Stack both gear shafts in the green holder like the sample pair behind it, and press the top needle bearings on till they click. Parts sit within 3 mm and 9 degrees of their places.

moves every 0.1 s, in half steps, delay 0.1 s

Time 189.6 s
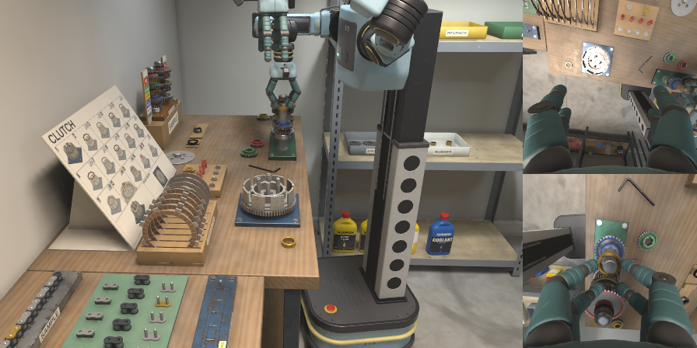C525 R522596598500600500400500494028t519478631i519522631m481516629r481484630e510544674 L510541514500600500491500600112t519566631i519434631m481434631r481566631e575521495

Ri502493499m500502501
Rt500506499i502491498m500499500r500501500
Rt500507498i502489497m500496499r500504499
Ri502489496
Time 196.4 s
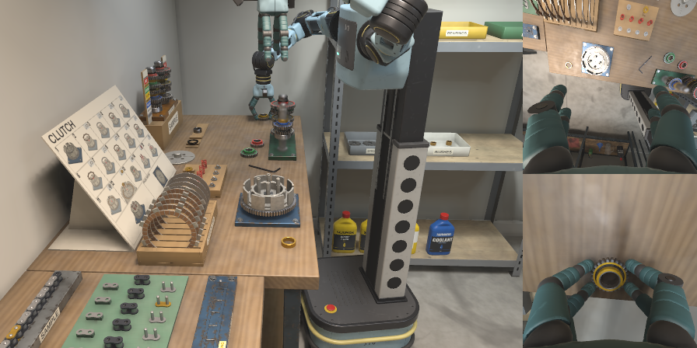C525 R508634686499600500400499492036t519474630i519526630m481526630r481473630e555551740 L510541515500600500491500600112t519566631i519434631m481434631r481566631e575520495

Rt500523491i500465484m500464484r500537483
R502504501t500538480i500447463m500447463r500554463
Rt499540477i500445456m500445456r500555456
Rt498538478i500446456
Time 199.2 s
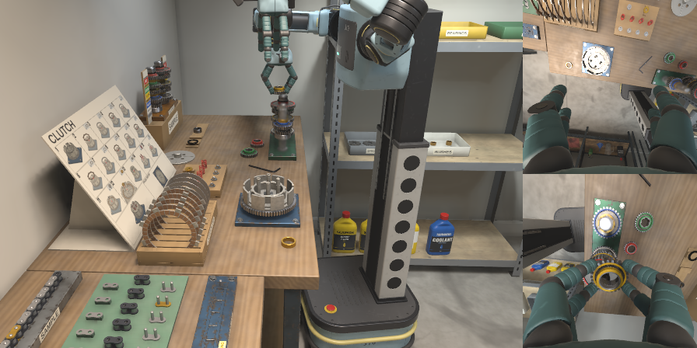C525 R520587605500600501400500493032t520476629i519524630m481525630r481475630e510541677 L510541514500600500491500600112t519566631i519434631m481434631r481566631e575520495

R513518429
R509528462e502504466
R503534488e501510489
R501530498
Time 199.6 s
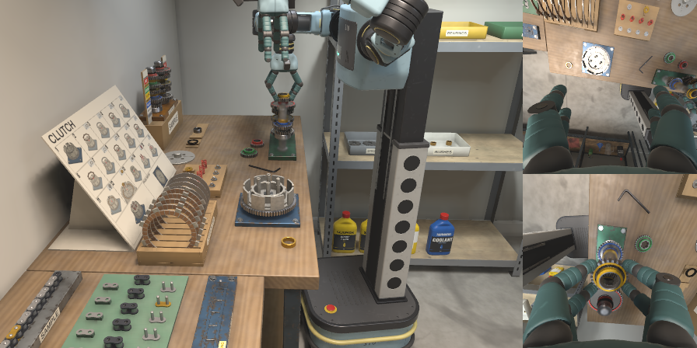C525 R522590593500600501400500494032t520476629i519524630m481525630r481475630e510542668 L510541514500600500491500600112t519566631i519434631m481434631r481566631e575520495

R501520503
hold
hold
hold
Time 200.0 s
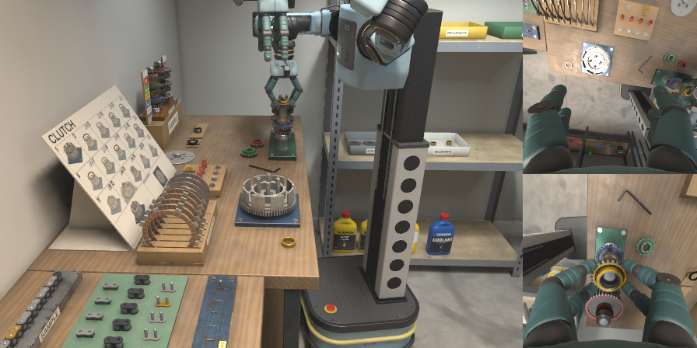C525 R522593593500600500400500494032t520476629i519524630m481525630r481475630e510543668 L510541514500600500491500600112t519566631i519434631m481434631r481566631e575520495

hold
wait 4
R502500505
Rt498537480i501447456m501447456r501554457
Ri501447456m501447456r501554457
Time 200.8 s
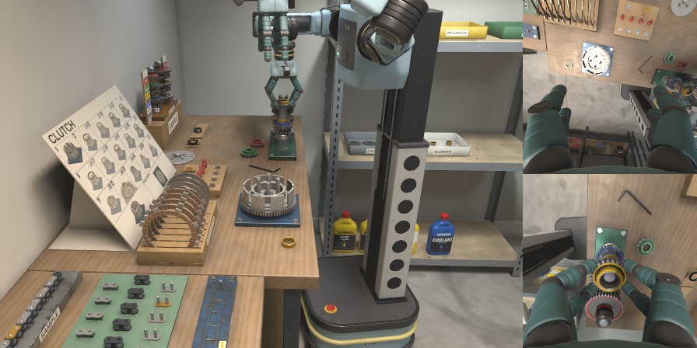C525 R522593593500600500400500494032t520476629i519524630m481525630r481475630e510543669 L510541514500600500491500600112t519566631i519434631m481434631r481566631e575520495

R501498503i501447456m501447456r501554457
Ri501447456m501447456r501554457
Ri501447456m501447456r501554457
Ri501447456m501447455r501554457
R504504502501500503500
R504510502503500503500
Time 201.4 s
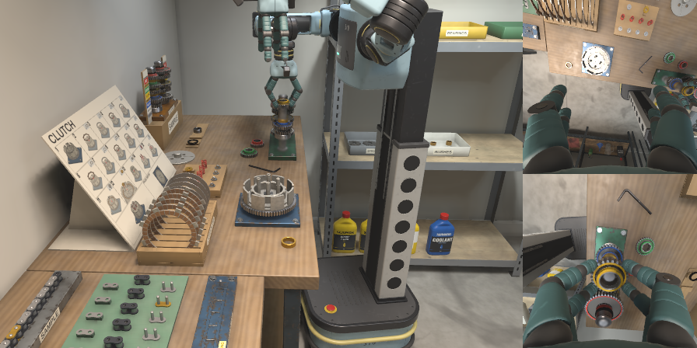C525 R522593593500600500400500494032t519476629i519524630m481525630r481475630e510543669 L510541514500600500491500600112t519566631i519434631m481434631r481566631e575520495

R504512502i501447456m501447455r501554457
R504512502i501447456m501447455r501554457
R501508503i501447456m501447455r501554457
Ri501447456m501447455r501554457
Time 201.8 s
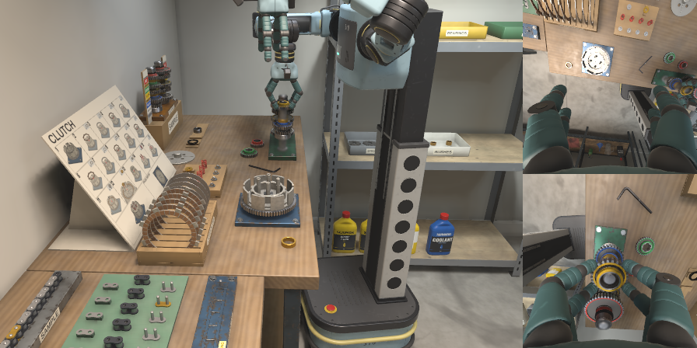C525 R522595593499600501400499494032t519476629i519524630m481525630r481475630e510544668 L510541514500600500491500600112t519566631i519434631m481434631r481566631e575520495

R501500503i501447456m501447455r501554457
R504500502i501447456m501447455r501554457
Ri501447455m501447455r501554456
R505500504i501447455m501447455r501554456
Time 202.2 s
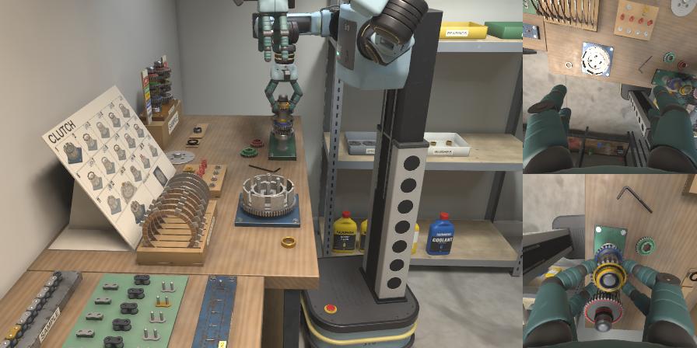C525 R522596593499600501400499494032t519476629i519524630m481525630r481475630e510544668 L510541514500600500491500600112t519566631i519434631m481434631r481566631e575520495

R502500505i501447455m501447455r501554456
R501502503i501447456m501447455r501554457
Ri501447456m501447455r501554457
Ri501447456m501447455r501554457
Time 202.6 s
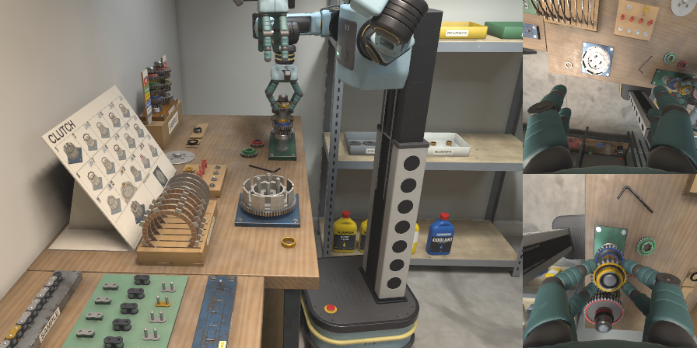C525 R522596593499600501400499494032t519476629i519524630m481525630r481475630e510544668 L510541514500600500491500600112t519566631i519434631m481434631r481566631e575520495

Ri501447456m501447455r501554457
Ri501447456m501447455r501554457
Ri501447456m501447455r501554457
Ri501447456m501447455r501554457
R503502503i501447456m501447455r501554457
R503518503i501447456m501447455r502554457
R503536503i501447456m501447455r502554457
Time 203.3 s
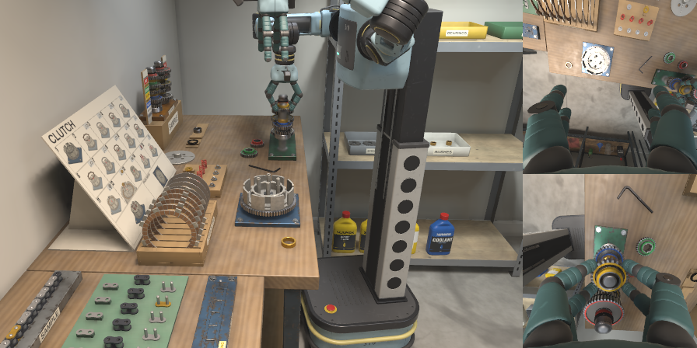C525 R522597593499600501400499494032t519476629i519524630m481525630r481475630e510544668 L510541514500600500491500600112t519566631i519434631m481434631r481566631e575520495

R503550503i502447456m501447455r502554457
R503558503t499537481i502447456m501447455r502554457
R502560501i502447456m502447455r502554457
R503560503i502447456m502447455r502554457
